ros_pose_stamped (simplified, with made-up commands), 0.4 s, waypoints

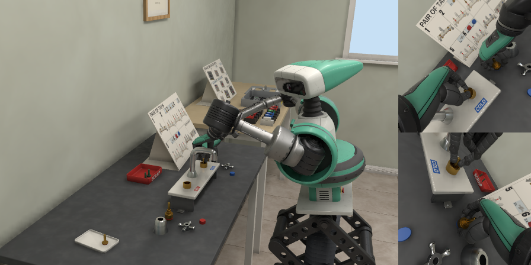R 508 -238 20, 0 0 -100, 71 71 0, 22, tips 15 28 124, 24 65 125, 6 65 125, -10 43 56, -22 42 51. L 489 -106 108, 0 -1 -100, -94 34 0, 0, tips 15 -38 124, 16 -56 125, 6 -44 67, -10 -42 59, -22 -41 54. Base. Camera -2 1510 812, 29 -90 -33, -95 -31 2
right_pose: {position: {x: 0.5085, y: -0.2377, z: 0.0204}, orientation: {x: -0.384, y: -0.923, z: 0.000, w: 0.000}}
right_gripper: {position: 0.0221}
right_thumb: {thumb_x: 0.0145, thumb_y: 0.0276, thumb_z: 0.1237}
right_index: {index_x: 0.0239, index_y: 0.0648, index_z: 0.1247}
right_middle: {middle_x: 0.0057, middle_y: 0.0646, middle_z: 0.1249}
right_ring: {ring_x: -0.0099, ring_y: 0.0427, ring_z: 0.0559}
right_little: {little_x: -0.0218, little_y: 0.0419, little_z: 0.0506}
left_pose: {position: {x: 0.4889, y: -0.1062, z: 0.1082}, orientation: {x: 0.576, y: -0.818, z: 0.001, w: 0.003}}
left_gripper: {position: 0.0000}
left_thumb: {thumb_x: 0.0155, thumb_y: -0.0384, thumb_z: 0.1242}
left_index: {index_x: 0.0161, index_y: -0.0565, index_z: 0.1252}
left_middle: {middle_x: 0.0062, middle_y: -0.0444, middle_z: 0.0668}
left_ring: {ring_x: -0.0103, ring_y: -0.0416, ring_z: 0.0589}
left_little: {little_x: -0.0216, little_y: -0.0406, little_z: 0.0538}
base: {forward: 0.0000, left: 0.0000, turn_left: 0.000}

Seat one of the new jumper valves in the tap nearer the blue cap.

right_pose: {position: {x: 0.5085, y: -0.2376, z: 0.0202}, orientation: {x: -0.384, y: -0.923, z: 0.000, w: 0.000}}
right_gripper: {position: 0.0071}
right_thumb: {thumb_x: 0.0175, thumb_y: 0.0426, thumb_z: 0.1197}
right_index: {index_x: 0.0222, index_y: 0.0566, index_z: 0.1226}
right_middle: {middle_x: 0.0057, middle_y: 0.0585, middle_z: 0.1225}
right_ring: {ring_x: -0.0102, ring_y: 0.0422, ring_z: 0.0561}
right_little: {little_x: -0.0214, little_y: 0.0417, little_z: 0.0509}
left_pose: {position: {x: 0.4882, y: -0.1058, z: 0.1050}, orientation: {x: 0.576, y: -0.817, z: 0.002, w: 0.003}}
left_thumb: {thumb_x: 0.0166, thumb_y: -0.0445, thumb_z: 0.1223}
left_index: {index_x: 0.0169, index_y: -0.0510, index_z: 0.1234}
left_middle: {middle_x: 0.0061, middle_y: -0.0444, middle_z: 0.0667}
left_ring: {ring_x: -0.0105, ring_y: -0.0419, ring_z: 0.0586}
left_little: {little_x: -0.0212, little_y: -0.0405, little_z: 0.0538}
